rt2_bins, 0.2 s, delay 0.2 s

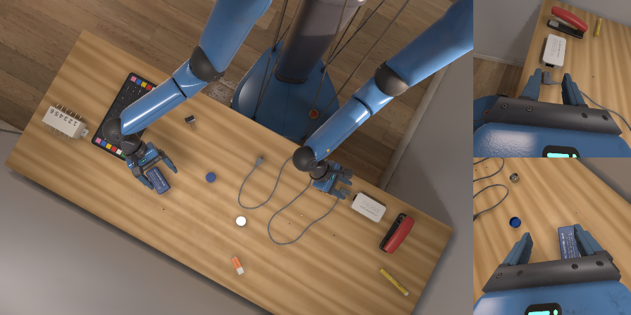R 497 -446 890, 51 49 -71, 69 -73 -1, 82. L 451 148 877, 31 73 -60, 94 -33 8, 42. Base. Camera 457 -208 1960, -5 -1 -100, -15 99 0

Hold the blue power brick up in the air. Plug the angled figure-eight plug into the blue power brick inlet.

0 128 124 128 127 128 127 33 128 128 126 130 129 128 142 128 128 128
